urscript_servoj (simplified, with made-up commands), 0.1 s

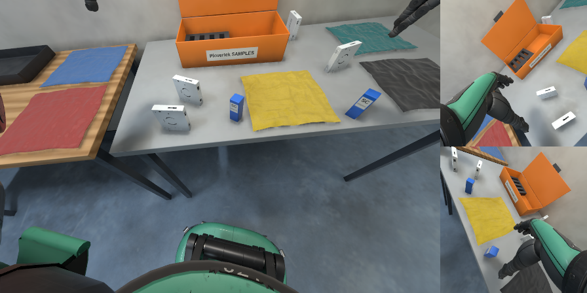R joints 96 61 -51 86 100 -88 -25, 575 -300 205, -1 0 -100, 63 78 -1, 96, tips 15 -12 123, 21 105 124, 4 106 125, -12 106 122, -28 104 102. L joints 93 54 -29 110 69 -114 36, 510 279 291, 0 1 -100, -100 0 0, 96, tips 15 12 123, 21 -105 124, 4 -106 125, -12 -106 122, -28 -104 103. Torso joints 139. Base. Head 12 44. Camera 191 17 358, 49 15 -86, 20 -98 -6
right: servoj([1.6828, 1.0702, -0.8860, 1.5036, 1.7496, -1.5403, -0.4403])
right: rq_move(0)
right: set_thumb([0.015, -0.012, 0.123])
right: set_index([0.021, 0.105, 0.124])
right: set_middle([0.004, 0.106, 0.125])
right: set_ring([-0.012, 0.106, 0.122])
right: set_little([-0.028, 0.104, 0.102])
left: servoj([1.6280, 0.9478, -0.5089, 1.9117, 1.2043, -1.9907, 0.6255])
left: rq_move(0)
left: set_thumb([0.015, 0.012, 0.123])
left: set_index([0.021, -0.105, 0.124])
left: set_middle([0.004, -0.106, 0.125])
left: set_ring([-0.012, -0.106, 0.122])
left: set_little([-0.028, -0.104, 0.103])
set_torso([0.139])
set_base([0.000, 0.000, 0.0000])
set_head([0.2111, 0.7673])

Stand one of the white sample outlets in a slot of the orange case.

right: servoj([1.6467, 1.0871, -0.8918, 1.5241, 1.7498, -1.5054, -0.4496])
right: rq_move(15)
right: set_thumb([0.015, -0.008, 0.124])
right: set_index([0.021, 0.101, 0.125])
right: set_middle([0.004, 0.101, 0.125])
right: set_ring([-0.013, 0.102, 0.122])
right: set_little([-0.028, 0.100, 0.104])
left: servoj([1.6288, 1.0246, -0.6058, 2.0255, 1.2303, -1.9448, 0.7085])
left: rq_move(14)
left: set_thumb([0.015, 0.008, 0.124])
left: set_index([0.021, -0.101, 0.125])
left: set_middle([0.004, -0.101, 0.125])
left: set_ring([-0.012, -0.102, 0.122])
left: set_little([-0.028, -0.100, 0.104])
set_base([0.000, 0.000, 0.0001])
